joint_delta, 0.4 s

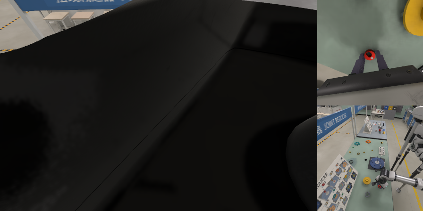R joints -56 83 96 111 99 87 124, 701 0 816, 0 0 -100, 0 -100 0, 32. Torso joints 630. Base. Head -49 54. Camera 217 -55 1412, 38 -44 -81, -76 -65 0

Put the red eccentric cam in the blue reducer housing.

R499501490506496509492468 T501
